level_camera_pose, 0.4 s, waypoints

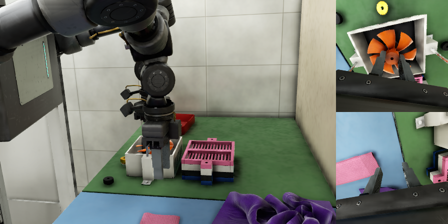R -28 327 710, 0 100 0, 26 0 97, 46. L -54 337 925, 0 100 0, 59 0 81, 29. Base. Camera 419, -1 27 96, 100 5 0
R493582427500600500526500597046 L487584481500600500559500581029 B500500500

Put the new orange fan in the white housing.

L487587481500600500580500560000
